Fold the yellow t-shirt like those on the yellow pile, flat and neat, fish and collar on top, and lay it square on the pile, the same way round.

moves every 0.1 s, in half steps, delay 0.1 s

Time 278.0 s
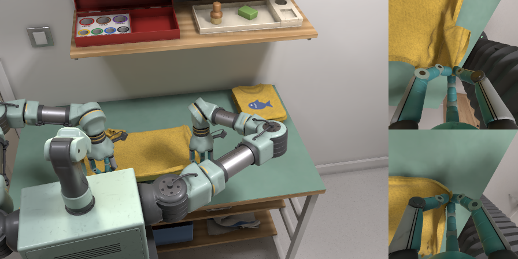C545 R506786491504598479490480403006t500482644i507498647m492499646e556715457 L424769469510599486590485458001t500506647i509494641m495493647e350700460

R494498525489500498500 L486500557495498495500
R494502523489500498500 L488510555495498495500
R494504523489500498500 L487516553495500495500
R494506521489500498500 L489522551495500495500
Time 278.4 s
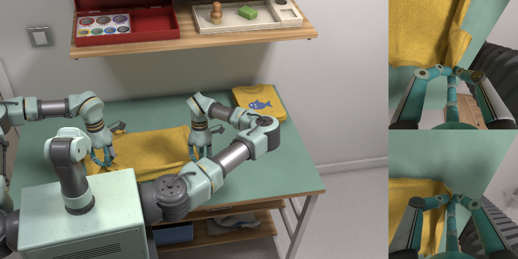C545 R506786496505596473490474404005t500482644i507498647m492499646e551715463 L422769480513598483589481460001t500506647i509494641m495493647e351701461

R494506521490500500500 L489524551495500495500
R493506519492500499500 L488526549495498495500
R495508519491500497500 L488526545495498495500
R495508517491500497500 L489526541
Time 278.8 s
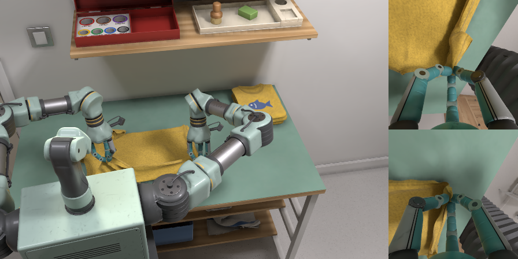C545 R505788500505594467490468406005t500483644i507498647m492499646e547715467 L420773489516596479589477460001t500506647i509494641m495493647e353705462

R495506517491500497500 L491526538497500496500
R495506515492500499500 L492526534497500496500
R494506513492500499500 L492526532497500496500
R496508511492500499500 L493528528497498496500
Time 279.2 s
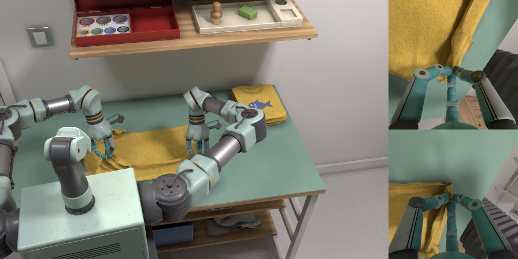C545 R504789503507592462489463408005t500483644i507498647m492499646e542716472 L418778496518595476588473461001t500506647i509494641m495493647e356710463

R496506511493500497500 L494528525497498496500
R496506509493500497500 L494526523
R496506509 L493526519498500498500
R497506507496500499500 L495524517498500498500
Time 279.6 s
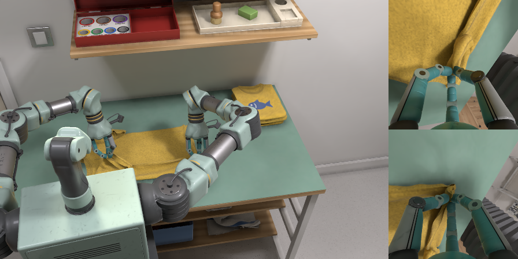C545 R504791505507590457489458410005t500483644i507498647m492499646e538717475 L418783502521595475588471463001t500506647i509494641m495493647e360714464

R497506505496500499500 L495522515
R499504504496500499500 L496520511500500498500
R496502503 L497516509500500498500
R498500502498500500500 L497508505
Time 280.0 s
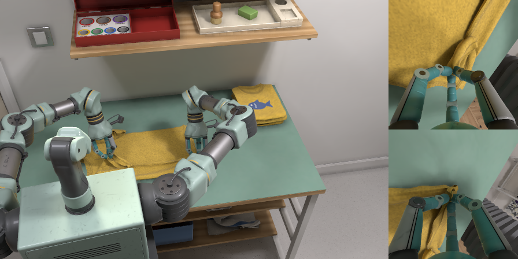C545 R503793507508589455489456411005t500483644i507498647m492499646e535717477 L417788505521594473588470463001t500506647i509494641m495493647e363717465

L498502500
hold
hold
hold
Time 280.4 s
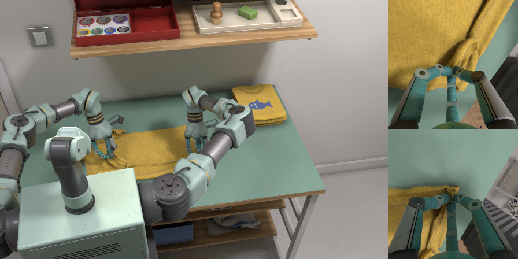C545 R503793507508588454489455412005t500483644i507498647m492499646e534718477 L417789506522594473588469463001t500506647i509494641m496493647e364718465

hold
L498498500
R500498498 L497498505
R500500498498500498500 L496498511
R500502498 L496498513502498500500
R498504498 L495500517
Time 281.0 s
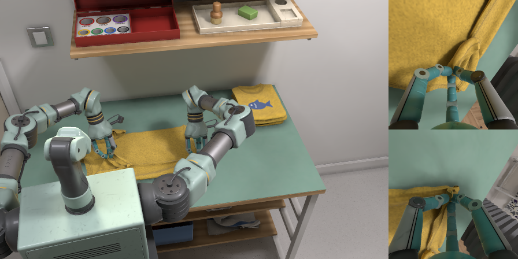C545 R503793507508588454489455411005t500483644i507498647m492499646e534718478 L417789507522594473588469463001t500506647i509494641m496493647e365719465

R500504498498500500500 L495500517504498497500
R500504498 L493502519504498497500
R500504500498500500500 L495502517506498497500
R500504500 L495506517
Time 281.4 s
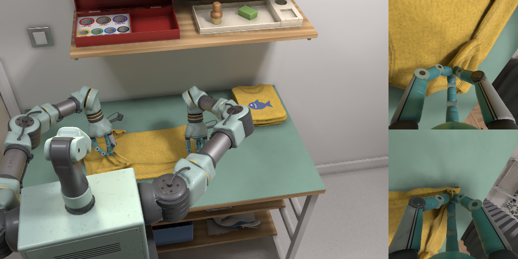C545 R504794508508588452488453412005t500483644i507498647m492499646e533719478 L416790511523594475588469464001t500506647i509494641m496493647e368720465

R500504498498500498500 L497510515506500499500
R500504498 L496516513506500499500
R500504498 L498518511506500499500
R500502498498500500500 L497518507
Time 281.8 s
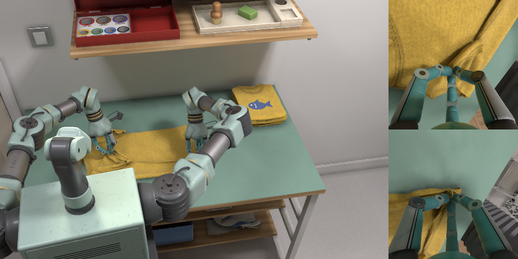C545 R504796508508587451488452413005t500483644i507498647m492499646e532719479 L415792514524594477588469463001t500506647i509494641m496493647e370721465

R500500498 L499516504504498499500
hold
L498502498
hold
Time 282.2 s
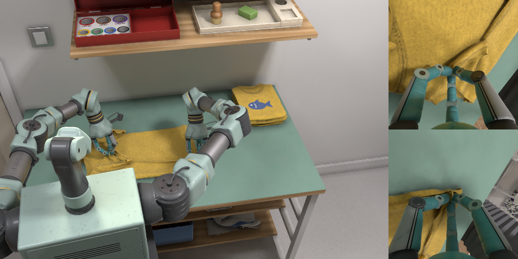C545 R504796508508586450488451413005t500483644i507498647m492499646e531720479 L416795516524595479588469463001t500506647i509494641m496493647e372724465

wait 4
L497496492
hold
hold
hold
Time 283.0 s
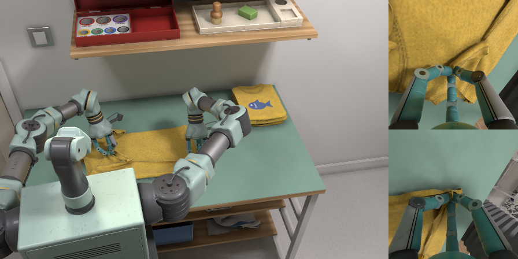C545 R504796508508586450488451413005t500483644i507498647m492499646e531720479 L415795516524595480588470463001t500506647i509494641m496493647e371724465

hold
R499494496502500500500 L500490490
R499492494 L501482484500502500500
R500488490504500501500 L502472477
R500486488506500501500 L502468475500502502500
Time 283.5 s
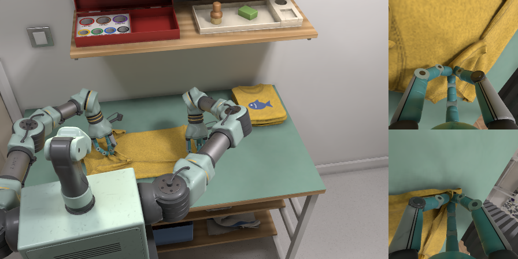C545 R504796508508587451488452413005t500483644i507498647m492499646e532720479 L415794515524595480588470463001t500506647i509494641m496493647e369723465

R502484487508500501500 L503464469
R499484486508500501500 L504462467503500504500
R501482484508500501500 L503458461503500504500
R501482482509500503500 L504458457503502504500
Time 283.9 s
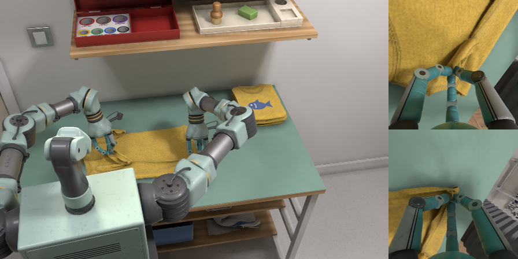C545 R504794506508589455489456411005t500483644i507498647m492499646e535718477 L416788510523595481588471462001t500506647i509494641m496493647e364718465

R501482482511500502500 L506458452
R500482480511500502500 L509460448501502504500
R502484477513500502500 L510462443503502504500
R504484475513500502500 L511464437503502506500
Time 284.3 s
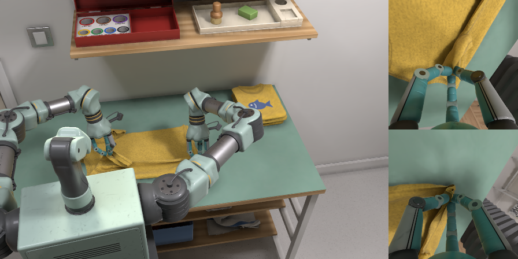C545 R504791503507592460489461408005t500483644i507498647m492499646e540717473 L418781503520596482588474461001t500506647i509494641m496493647e358712464

R505486473513500502500 L512466431503500506500
R503486471513500502500 L513468423503500506500
R505488469515500503500 L513468416505500507500
R504488465515500503500 L515470412505502507500
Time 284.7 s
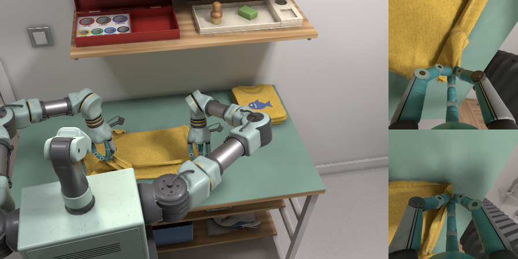C545 R505790499506594468490468406005t500483644i507498647m492499646e546716468 L420776491517597484589478460001t500506647i509494641m496493647e353707462

R506488464517500503500 L517474412507502507500e491484496
R503490463514500501500 L517480414507502507500
R504492465514500501500 L516488418507500507500
R504496467513500502500 L514492422505500507500
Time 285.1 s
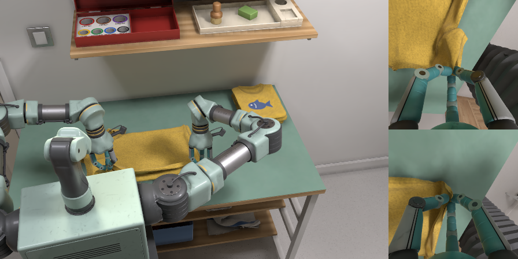C545 R506788494504597477490477403005t500483644i507498647m492499646e553716461 L423772476512599488589484458001t500506647i509494641m496493647e350703461

R505498469513500502500 L514500428505500505500
R505500469511500502500 L514504432505502505500
R505500469511500502500 L515510436505502505500
R503502471511500502500 L513512439507500507500
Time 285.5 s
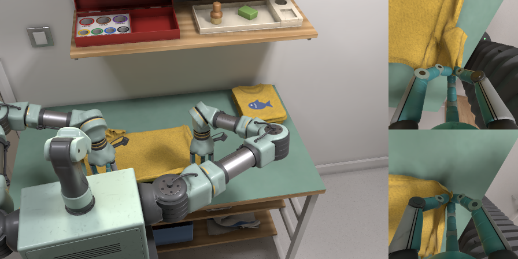C545 R507789489503599484491484402005t500483644i507498647m492499646e558716455 L425773465509599492590489457001t500506647i509494641m496493647e351701461

R503502473511500502500 L512516443507500507500
R501504473509500503500 L511518447507500505500
R504504475508500501500 L512520453505500503500
R504506477506500501500 L511522457505500503500
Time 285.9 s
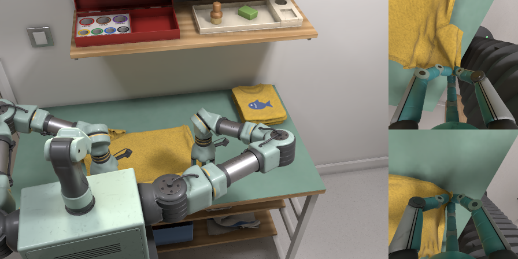C545 R508790485502599490491490401005t500483644i507498647m492499646e561717449 L428776455505600496590494457001t500506647i509494641m496493647e356701462

R502506479506500501500 L509522462505500503500
R503506481506500501500 L506520466505500503500
R501504484 L505518473505500503500
R501504486504500501500 L504516477
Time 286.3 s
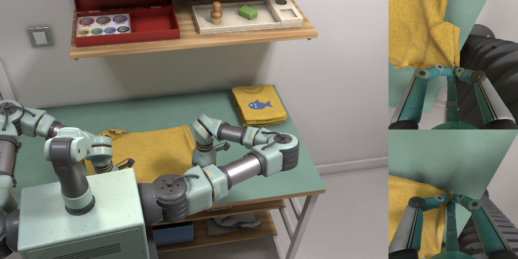C545 R508791482501600494491494401005t500482644i507498647m492499646e563717446 L429780449503600499590497457001t500506647i509494641m496493647e361703464

R500502490 L503510483502500502500
hold
hold
hold
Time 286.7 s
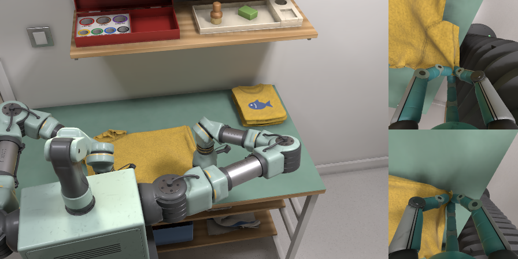C545 R509792480501600495491495401005t500482644i507498647m492499646e564717444 L430782447502600500590498457001t500506647i509494641m496493647e363705464

hold
hold
L498498500
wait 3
L500498498
R498496498 L498496500
R498494500498500498500 L497492507
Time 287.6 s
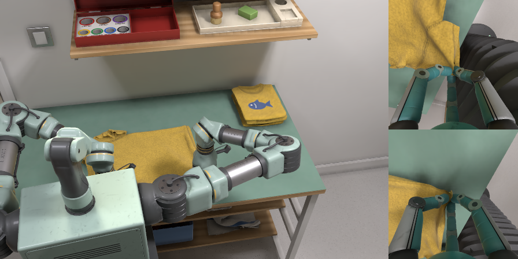C545 R509792480501600495491495401005t500482644i507498647m492499646e564717444 L430782448502600500590498457001t500506647i509494641m496493647e363705464

R499494504 L494486513498500500500
R497492507496500499500 L491484518496500499500
R497492509496500499500 L490482522
R498492511494500499500 L488480524496500499500
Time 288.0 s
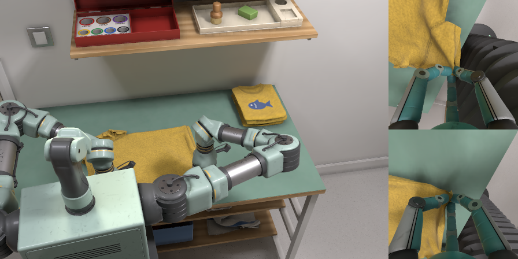C545 R509791481501600493491494401005t500482644i507498647m492499646e564717445 L429780450502600499590498457001t500506647i509494641m496493647e362704464

R498492511494500499500 L489478528496500499500
R498492513494500499500 L487478531493500497500
R496492513494500499500 L488480533493498497500
R497492515491502497500e485492527 L486482537493498497500
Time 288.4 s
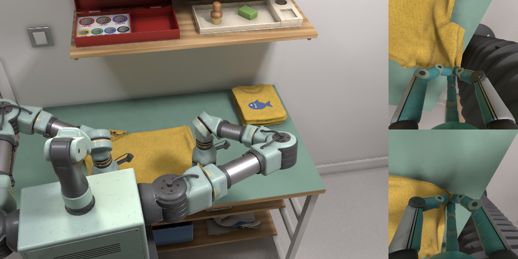C545 R509791483502599490491490401005t500483644i507498647m492499646e562717448 L427777455503600496590495457001t500506647i509494641m496493647e358702463

R497494515491500497500 L487486539493500497500
R497496517491500497500 L485488541493500497500
R495498517491500497500 L486492545493500497500
R495498519491500497500 L486492547495500497500
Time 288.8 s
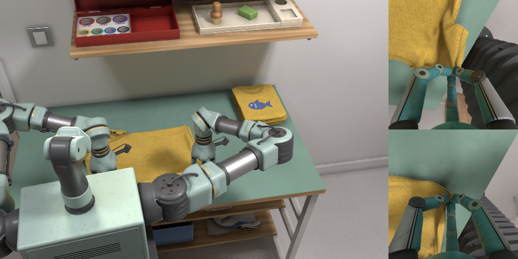C545 R508790486503599484490485402005t500483644i507498647m492499646e560716452 L425775461505600491590492457001t500506647i509494641m496493647e354701462

R494496521491500497500 L486492549495500495500
R496498521490500500500 L485494551495498495500
R494496521490500500500 L485494553495498493500
R496498521489500498500 L485496553495498493500
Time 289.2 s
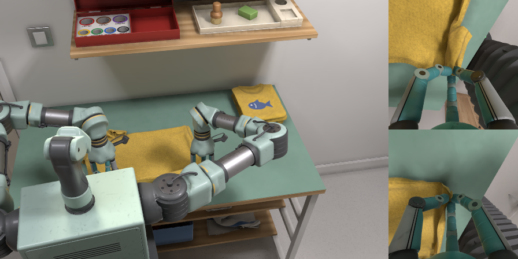C545 R507790490504598479490479403005t500483644i507498647m492499646e556716456 L423774470507599488590488458001t500506647i509494641m496493647e352701461

R496498521491500497500 L485496551495500493500
R495498519489500498500 L487500551495500495500
R495500519489500498500 L487504551495500495500
R495502519489500498500 L487510551495498495500
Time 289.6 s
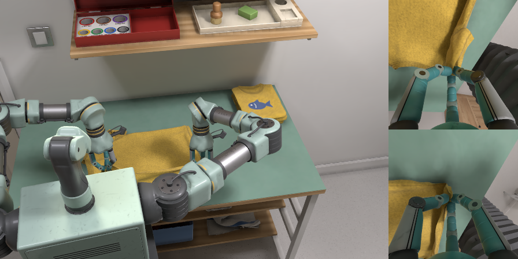C545 R507790494505596473490473404005t500483644i507498647m492499646e552716461 L421774480511598484590483459001t500506647i509494641m496493647e351703461

R495504519489500498500 L486516549495498495500
R495504519489500498500 L486522547497498494500
R495506517489500498500 L488526545497500494500
R495506517489500498500 L487526543497500494500
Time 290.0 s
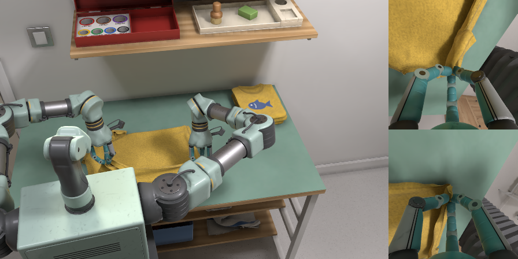C545 R506791497506594466489467406005t500483644i507498647m492499646e548716466 L419776489514597481589479460001t500506647i509494641m496493647e352706462

R497508515489500498500 L491526540
R496506513491500497500 L492524536497498496500
R496506513491500497500 L492526532
R496506511493500497500 L491524528497498496500
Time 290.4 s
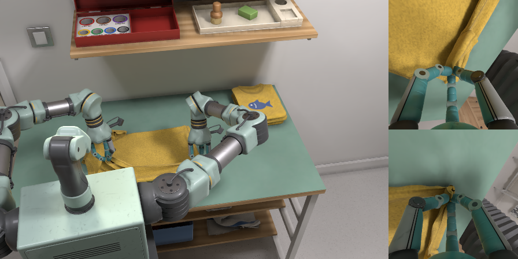C545 R506793500507591460489461409005t500483644i507498647m492499646e543717470 L418781496517596479589476461001t500506647i509494641m496493647e355710463

R496506511494500499500 L492524526
R497506509494500499500 L494524523499500496500
R497504509494500499500 L494524521
R497504507494500499500 L493524519500500498500
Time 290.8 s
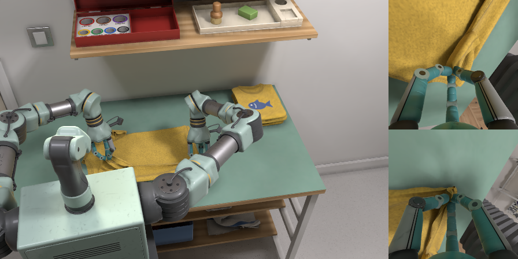C545 R506794503507590456489457410005t500483644i507498647m492499646e540718473 L416786502519596477589474462001t500506647i509494641m496493647e358714464

R497504507496500499500 L495522517500500498500
R497504507496500499500 L495522515
R497504505496500499500 L496518513500498498500
R499502504 L496518509
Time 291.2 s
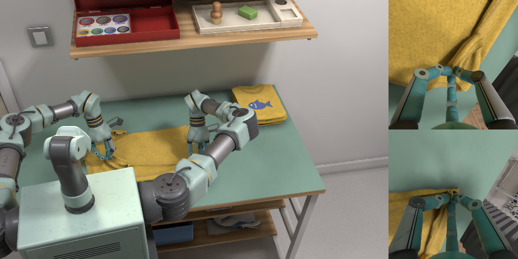C545 R505796504508588453488454412005t500483644i507498647m492499646e537719476 L416791505520595477588472462001t500506647i509494641m496493647e361718464

R498502502498500498500 L497516507500500498500
R498502502498500498500 L497514505500500498500
L497510505
hold
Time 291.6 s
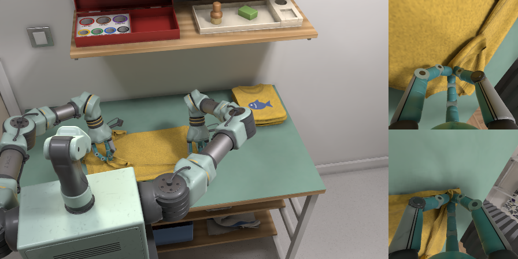C545 R505796505508587451488452413005t500483644i507498647m492499646e534719477 L415794507521595476588471463001t500506647i509494641m496493647e364720465

hold
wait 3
L499496494
hold
hold
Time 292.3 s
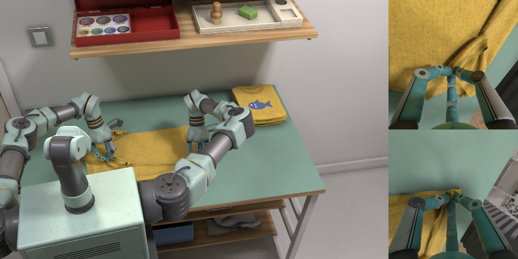C545 R505797505508587451488452413005t500483643i507498647m492499646e534720477 L415795508521595476588471463001t500506647i509494641m496493647e364721465

hold
R498498498 L500500498
L498504500
R498500498498498502500 L500508500
R500500498 L500508500498500500500
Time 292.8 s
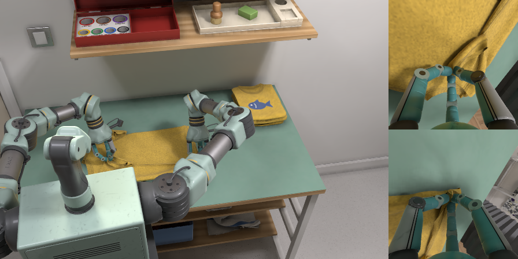C545 R505797505508587451488452413005t500483643i507498647m492499646e534720477 L415795508521595476588471463001t500506647i509494641m496493647e364721465

R500500498
R500498498500500500500
hold
R497496496
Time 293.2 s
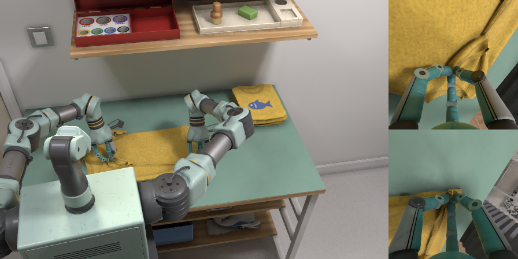C545 R505797506508586450489451413005t500483643i507498647m492499646e533720478 L416797508521595475588471463001t500506647i509494641m496493647e366722465

hold
Ri468487472m533486473 Lt500474482i484510489m531522471
Rt500511495i478493483m523492483 Lt500485489i491506494m521517481
Rt500499500i500505495m501505496 Lt500506497i504498502m499504495
Rt500489503i516515500m484514500 Lt500520500i514493506m482494499
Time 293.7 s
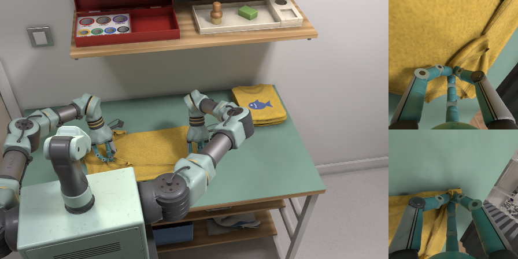C545 R505797506508586450489451413005t500483644i507499647m492499646e533720478 L415797508521595475588471463001t500506647i509494641m496493647e366722465

Rt500487503i518516500m481515500 Lt500522501i516490507m479492500
Ri518513502m482512502 Lt500518501m481491501
Rt500495501i508505501m492505501 Lt500506500i505497501m492496501
Rt500498501m498501501
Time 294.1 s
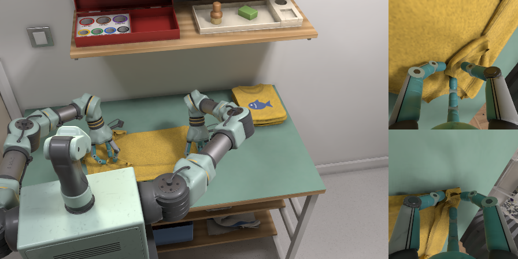C545 R505797506508586450489451413039t500472646i523514646m476513646e533720478 L415797508521595475588471463038t500528646i523486647m477487646e366722465

hold
Lm501500500
Rm501500500 Lt500499500
hold
hold
hold
Rt500498501
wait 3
R500494498 L497492496
R500488498502500500500 L497488496502500500500
R502482500t500497500 L497482496
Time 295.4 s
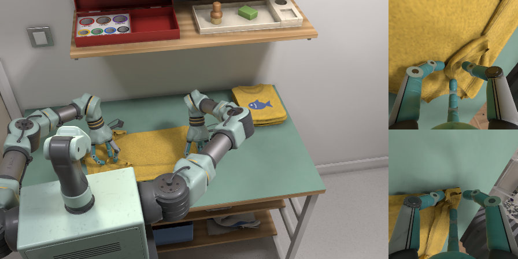C545 R505797506508586450489451413043t500471647i526515647m475515647e533720478 L415797508521595475588471463040t500528646i525486647m475486647e366722465

R500478500504500499500t500499500 L497478496504500499500
R500476502504500501500t500501500 L498476498
R499474504506500501500t500502500 L496474501504500501500
R499472506506500501500 L496474501504502501500
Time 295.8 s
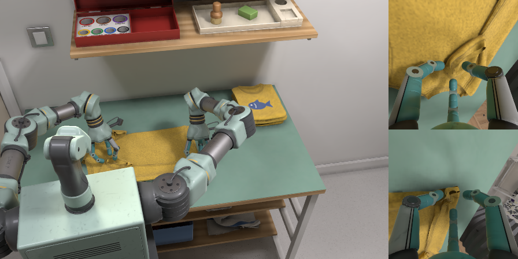C545 R505794506508587452489453413044t500470647i526515647m475515647e535718477 L415794509521595477588471463040t500528646i525486647m475486647e364720465

R497470509508500501500 L496472503507502503500
R498470511511502502500 L497472505507500503500
R497470515513502502500 L495472507509500503500
R496472521514502501500 L496472509509500503500
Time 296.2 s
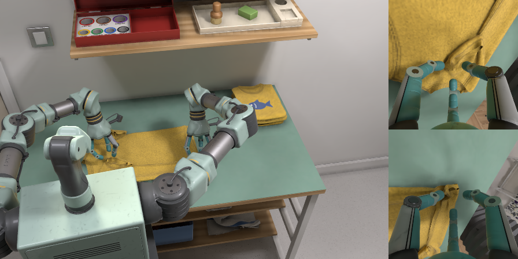C545 R505790508507590456489457410043t500471647i526515647m475515647e536716476 L415789510520596480588474461040t500528646i525486647m475486647e363717465

R491472528516504501500 L494472513511500504500
R487470541520508500500 L494472521511496506500
R483470554524512500500 L491472530514494508500
R480470569528516499500 L491474538516494509500
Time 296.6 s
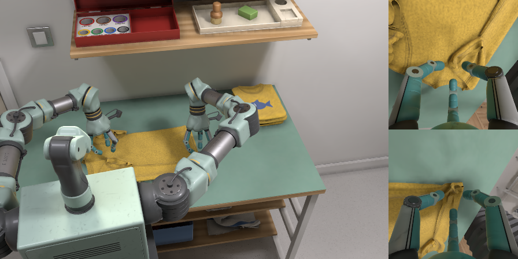C545 R504786513505593464487465407043t500471647i526515647m475515647e537714475 L414785513518597486589478460040t500528646i525486647m475486647e363713465

R477474575530520499500 L489478543518492511500
R476478580530522499500 L490480545518492511500
R475482578529522501500 L490484545518492509500
R478488571527520501500 L489490543516492509500
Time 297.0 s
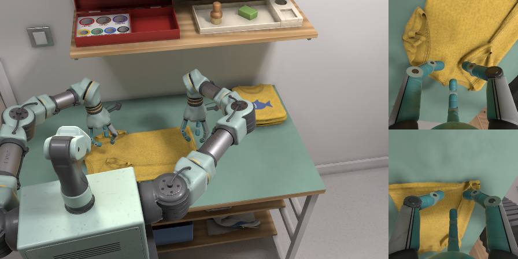C545 R501782527503598480477481405043t500471647i526515647m475515647e534712478 L412782521512599496592487463040t500528646i525486647m476486647e366710465

R479494565523518502500 L491494538514492508500
R482498558520516500500 L492496536514492508500
R482502556518516501500 L492498536513494506500
R481504552516516501500 L492500534513494506500
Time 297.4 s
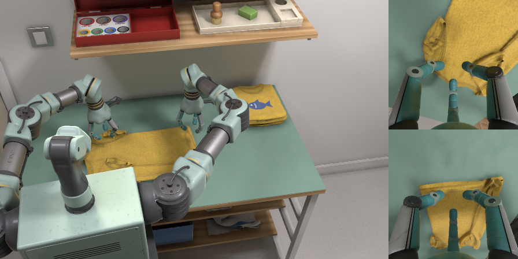C545 R497781539501600494466494406043t500471647i526515647m475515647e529713481 L411780529507600505594495466040t500528646i525486647m476486647e371710466

R483506550517516503500 L492502532513494506500
R483508544515514503500 L491502528511494504500
R485510541513514502500 L492504526511494504500
R486510537511512502500 L492504524509494503500
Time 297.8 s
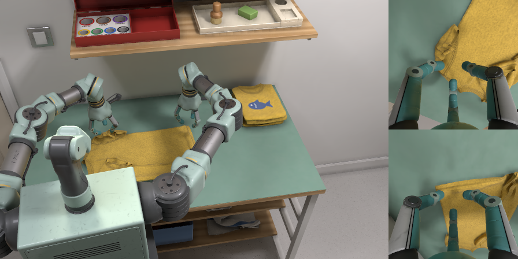C545 R494782549499600503457502410043t500471647i526515647m475515647e525716483 L410781535504599512595500470040t500528646i525486647m476486647e375711466

R488510533509512503500 L494504521509496503500
R490510526509510503500 L495504517507496503500
R491508520506508501500 L496504511
R494504511 L499502504504498501500
